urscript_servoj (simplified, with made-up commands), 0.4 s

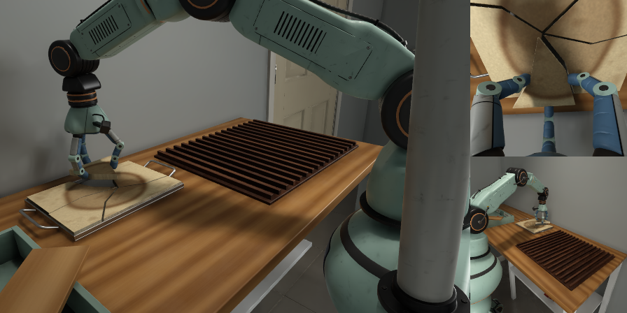R joints -17 52 59 -2 64 -37, 615 196 949, -1 0 -100, 57 82 -1, 64, tips 0 -40 146, 35 21 146, -35 21 146. Torso joints 300. Base. Camera -92 547 1261, 58 -73 -38, -79 -62 -1
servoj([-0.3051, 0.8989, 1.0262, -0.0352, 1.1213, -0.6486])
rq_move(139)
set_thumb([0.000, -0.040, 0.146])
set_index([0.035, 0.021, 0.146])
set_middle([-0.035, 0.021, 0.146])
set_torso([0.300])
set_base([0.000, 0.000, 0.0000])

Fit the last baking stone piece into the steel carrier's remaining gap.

servoj([-0.3083, 0.9139, 1.0083, -0.0358, 1.1222, -0.6449])
rq_move(166)
set_thumb([0.000, -0.006, 0.133])
set_index([-0.005, -0.004, 0.123])
set_middle([0.005, -0.005, 0.123])
